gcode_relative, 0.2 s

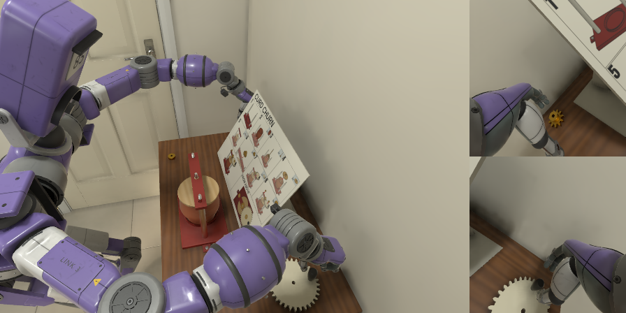R 693 -303 84, -3 -1 -100, 100 1 -3, 45, tips 15 16 124, 23 77 125, 6 77 125, -10 40 66. L 692 327 80, -1 0 -100, -96 28 1, 86, tips 15 3 125, 24 -97 125, 6 -97 126, -10 -41 66. Base. Camera 430 -579 740, 15 72 -68, 98 -21 0

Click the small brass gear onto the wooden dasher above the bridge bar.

T1 G91 G1 X0.0 Y0.0 Z0.0 A0.0 B0.0 C0.0 S45.8
T2 G91 G1 X5.5 Y1.9 Z-3.8 A0.0 B-0.2 C-2.1 S85.7
